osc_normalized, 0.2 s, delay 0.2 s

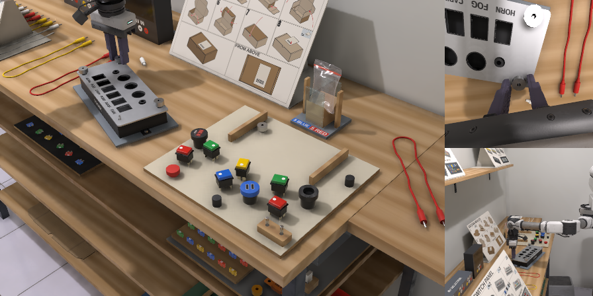R 746 237 68, 0 0 -100, -8 100 0, 29. Base. Camera -36 -823 736, 59 54 -60, 66 -75 -4

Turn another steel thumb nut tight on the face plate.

[0.001, 0.003, 0.003, 0.009, -0.007, 0.668, 0.48, 0.000, 0.000, 0.000]
